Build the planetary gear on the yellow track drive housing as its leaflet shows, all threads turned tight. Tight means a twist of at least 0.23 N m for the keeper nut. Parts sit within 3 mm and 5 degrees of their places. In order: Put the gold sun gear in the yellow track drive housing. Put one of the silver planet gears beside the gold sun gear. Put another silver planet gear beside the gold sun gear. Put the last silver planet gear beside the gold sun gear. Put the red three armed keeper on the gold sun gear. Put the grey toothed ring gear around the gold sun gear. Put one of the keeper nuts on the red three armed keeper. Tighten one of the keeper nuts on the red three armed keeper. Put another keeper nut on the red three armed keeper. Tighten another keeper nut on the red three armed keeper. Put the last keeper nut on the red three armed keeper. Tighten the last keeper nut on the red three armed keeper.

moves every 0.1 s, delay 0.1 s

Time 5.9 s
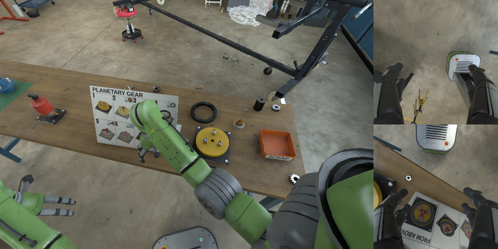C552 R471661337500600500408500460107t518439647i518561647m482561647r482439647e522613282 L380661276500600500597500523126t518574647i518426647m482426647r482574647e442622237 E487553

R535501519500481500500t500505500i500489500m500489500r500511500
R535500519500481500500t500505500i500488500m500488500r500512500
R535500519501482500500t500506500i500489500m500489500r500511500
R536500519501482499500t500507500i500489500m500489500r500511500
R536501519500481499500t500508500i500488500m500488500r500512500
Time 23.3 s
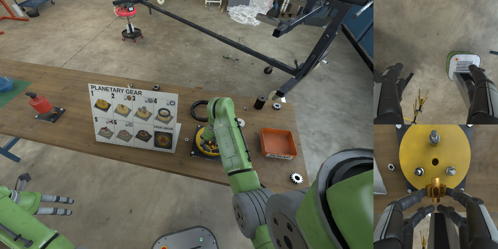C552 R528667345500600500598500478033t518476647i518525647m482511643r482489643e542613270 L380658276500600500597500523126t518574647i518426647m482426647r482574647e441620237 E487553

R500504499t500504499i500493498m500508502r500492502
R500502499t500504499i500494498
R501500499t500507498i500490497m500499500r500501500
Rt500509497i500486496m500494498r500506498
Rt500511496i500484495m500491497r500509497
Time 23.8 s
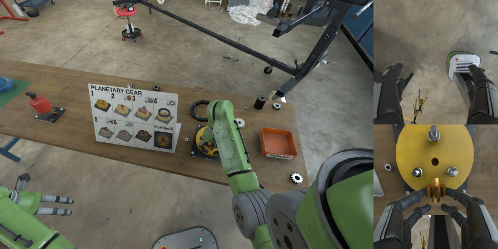C552 R528669345500600500598500478033t518476647i518525647m482516645r482484644e542613270 L380657276500600500597500523126t518574647i518426647m482426647r482574647e441620237 E487553

Rt500511497m500494498r500506498
R500500499t500509498i500486496m500498500r500502500
R500502499t500508498i500487496m500502501r500498501
R500505499t500506498i500489497m500504501r500496501
R500505499t500505499i500492498m500506502r500494502e500509500 Le500499500
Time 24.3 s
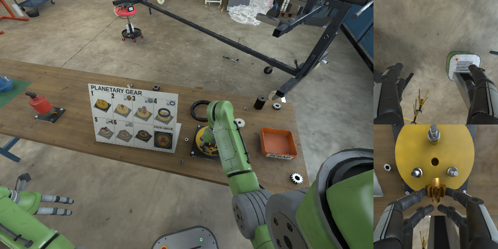C552 R528670345500600500598500478033t518476647i518524647m482512643r482488643e542614270 L380657276500600500597500523126t518574647i518426647m482426647r482574647e441620237 E487553

R501504499t500504499i500494499m500507502r500493502e500510500 Le500498500
R501502499r500495502
R501500499t500505498i500492498m500502500r500498500
R500500499t500506498i500490497m500498499r500502499
R500501499t500505499i500492498
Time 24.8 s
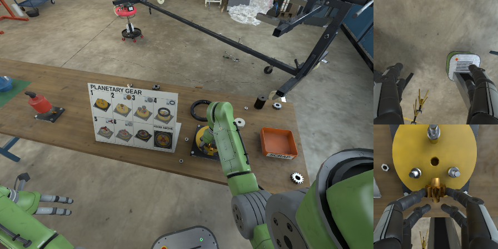C552 R528671345500600500598500478033t518476647i518525647m482518645r482482645e542616270 L380657276500600500597500523126t518574647i518426647m482426647r482574647e441619237 E487553

Rt500502500i500497499m500499500r500501500
Rt500499500i500501500m500502501r500498501
Rt500498500i500502500m500503501r500497501
Rt500498500i500502500m500504501r500496501
Rt500497500i500503500m500504500r500496500
Rt500495500i500506500m500509500r500491500
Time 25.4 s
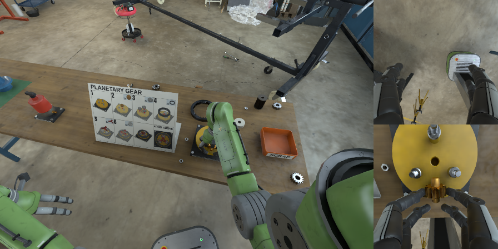C552 R528671345500600500598500478038t518473647i518527647m482520645r482480645e542616270 L380657277500600500597500523126t518574647i518426647m482426647r482574647e441619237 E487553

Rm500510501r500491501
Ri500503500r500492501
Rm500505501r500495501
R501499498i500499500
R500499495m500502500
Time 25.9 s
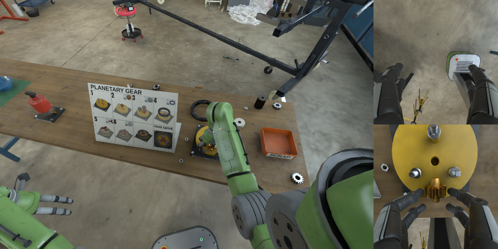C552 R528671345500600500598500478047t518469647i518532647m482530646r482470646e542616270 L380657276500600500597500523126t518574647i518426647m482426647r482574647e442619237 E487553

R499499491r500499500
R498500490
R501499499
hold
hold
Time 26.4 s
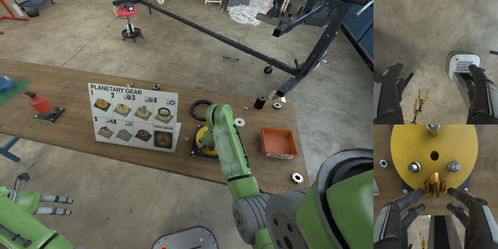C552 R528671344500600500598500478047t518469647i518531647m482531646r482469646e543616268 L380657277500600500597500523126t518574647i518426647m482426647r482574647e441619238 E487553

hold
R500500499
hold
R499500497 L499499505
R498500494 L496499516
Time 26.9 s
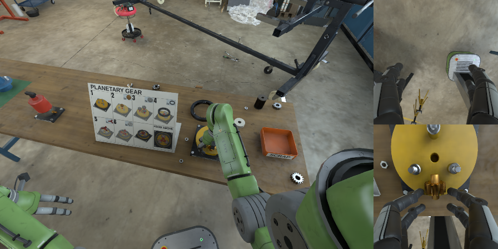C552 R527671343500600500598500478047t518469647i518531647m482531646r482469646e543616268 L380657277500600500597500523126t518574647i518426647m482426647r482574647e441619237 E487553

R498500493e501504495 L493500525
R499500495t500501499i500499499e500507497 L492500530e490499509
Rt500506499i500494499m500494500r500506500 L492499531
R500499499t500505500m500490500r500510500 L491498531
Ri500495500m500495500r500505500 L492499530
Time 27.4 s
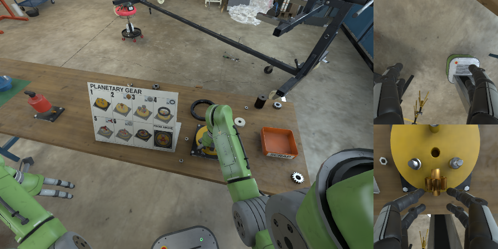C552 R527670341500600500598500478038t518473646i518527646m482527646r482473646e543617266 L375656293500600499597500523126t518574647i518426647m482426647r482574647e432615246 E487553

Rt500504500i500496500m500495500r500505500 L492499530
Rt500505500i500496500m500497500r500503500 L493499529
Rt500501500i500499500m500499500r500501500 L493499526
Rt500504499i500494499m500493498r500507498 L495499520
Rt500502500i500498500m500499500r500501500 L497499513
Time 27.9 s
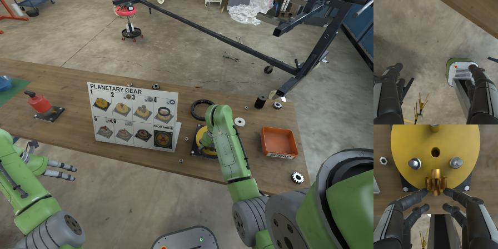C552 R527670341500600500598500478030t518477646i518523646m482522646r482479646e543617266 L371656307500600499597500523126t518574647i518426647m482426647r482574647e425612255 E487553

Rt500504499i500495499m500495499r500505499 L499499507
Rt500508498i500489497m500489497r500511497 L500499503
Rt500500501i500501501m500501501r500498501 L500499501
Rt500498501
hold
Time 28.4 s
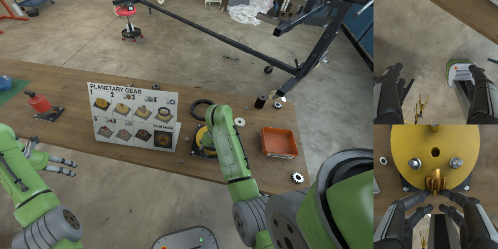C552 R527670341500600500598500478018t518482646i518516645m482515645r482485645e543617266 L370656309500600500597500523126t518574647i518426647m482426647r482574647e424612257 E487553

Rm500504501
Ri500501500
hold
hold
L502498498
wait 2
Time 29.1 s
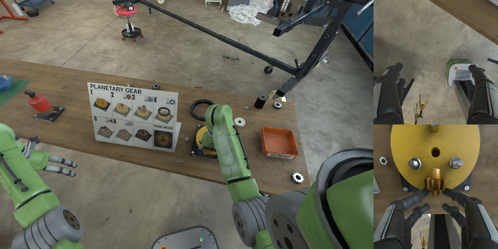C552 R527670341500600500598500478026t518479646i518521647m482521647r482479647e543617266 L371656309500600500597500523126t518574647i518426647m482426647r482574647e424612257 E487553

hold
Rt500503500i500497500m500496500r500504500
Rt500509500i500491500m500491500r500509500
Rt500501499i500497499m500497499r500503499
Rt500505498i500492497m500492497r500508497
Rt500500501i500497500m500496500r500504500
Rt500498501m500497501r500503501
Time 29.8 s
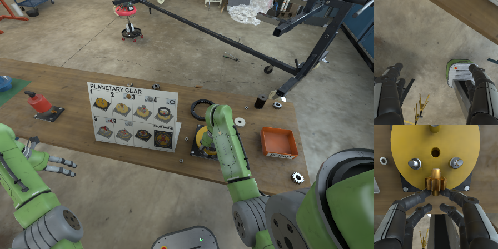C552 R527670341500600500598500478016t518484646i518516646m482515646r482485646e543617266 L371656309500600500597500523126t518574647i518426647m482426647r482574647e424612257 E487553

Ri500503501m500498501r500502501
Rt500502499i500498499m500499499r500501499
Rt500507498i500493497m500494497r500506497
Rt500508498i500491497m500494497r500506497
hold
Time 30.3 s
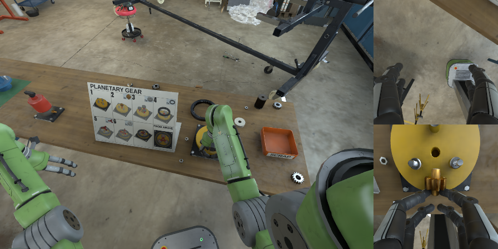C552 R527670341500600500598500478012t518485646i518514646m482508644r482492644e543617266 L371656309500600500597500523126t518574647i518426647m482426647r482574647e424612257 E487553

hold
R501499500
R502496502
R503494506
R503493508
R503494508
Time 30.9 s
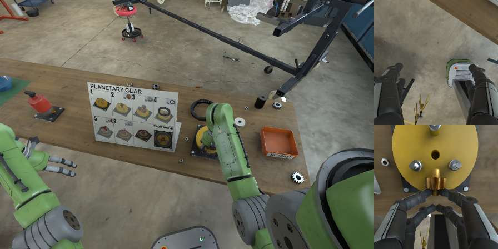C552 R527669343500600500598500478012t518486646i518514646m482507644r482493644e543616268 L371656309500600500597500523126t518574647i518426647m482426647r482574647e424612257 E487553

R503493508
R503494508
R503494508
R503494508
R503494509
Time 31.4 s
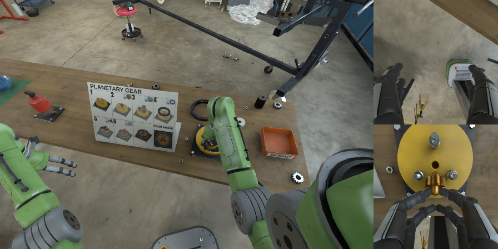C552 R528666347500600500598500478012t518486646i518514646m482507644r482493644e542614273 L371656309500600500597500523126t518574647i518426647m482426647r482574647e424612257 E487553

R503495509
R503496509
R503497509
R503499508
R503500506
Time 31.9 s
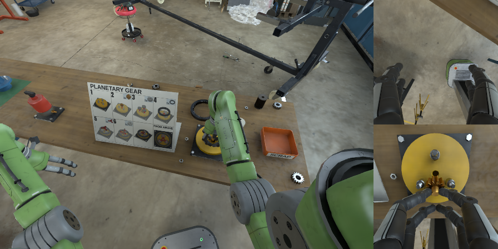C552 R529664352500600500598500478012t518486646i518513646m482507644r482493644e542613277 L371655309500600500597500523126t518574647i518426647m482426647r482574647e424612257 E487553

R503501504
R502501502
hold
R501501500
hold
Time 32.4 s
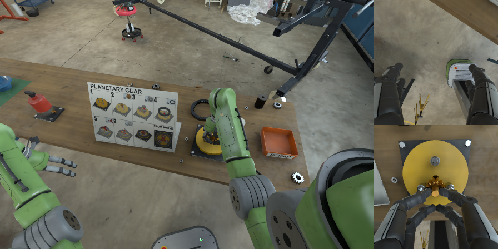C552 R530664355500600500598500478012t518486646i518513646m482507644r482493644e542613279 L371656309500600500597500523126t518574647i518426647m482426647r482574647e424612257 E487553

hold
hold
R501499499
R501497500499501500500
R502496504494505502500
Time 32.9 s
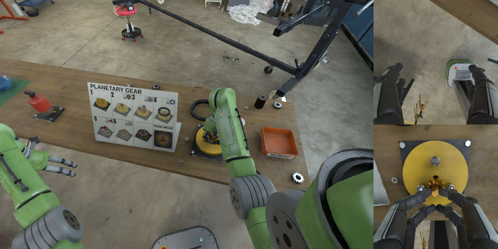C552 R530664355500600500598500478012t518486646i518513646m482507644r482493644e542613280 L371656309500600500597500523126t518574647i518426647m482426647r482574647e424612257 E487553

R503496509489509504500
R503496512487511505500
R502496512487511505500
R502496507492507504500
hold
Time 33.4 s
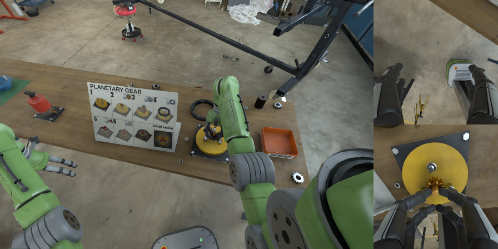C552 R531662359491598480593501462012t518486646i518513646m482507644r482493644e542606294 L371656309500600500597500523126t518574647i518426647m482426647r482574647e424612256 E487553

hold
hold
hold
hold
hold
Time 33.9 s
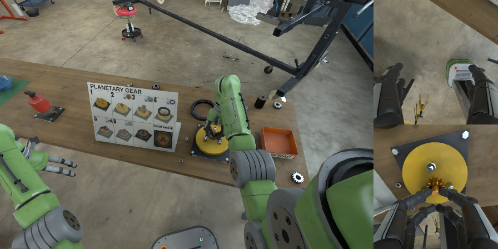C552 R531662359491598480592501462012t518486646i518513646m482507644r482493644e542606295 L371655309500600500597500523126t518574647i518426647m482426647r482574647e424612257 E487553

hold
R500499500497500501500
R500498500494501502500
R500499500495501502500
R500501500
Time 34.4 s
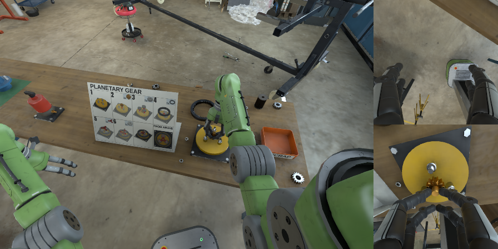C552 R530662360489596475592501461012t518486646i518513646m482507644r482493644e542605297 L371655309500600500597500523126t518574647i518426647m482426647r482574647e424612256 E487553

R501503499
R501503499
R501505499
R500505499
R500505499
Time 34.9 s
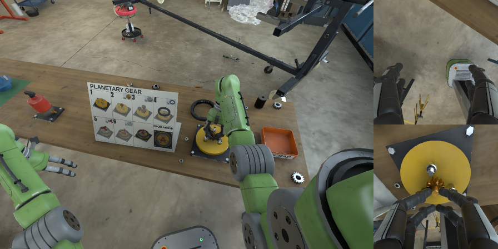C552 R530665360488596474592501461012t518486646i518513646m482507644r482493644e543605299 L371655309500600500597500523126t518574647i518426647m482426647r482574647e424612256 E487553

R500505499
R501503499
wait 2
R500500499i500494499
Rt500501500i500498500m500499500r500501500
Rt500499500i500501500m500501500r500499500
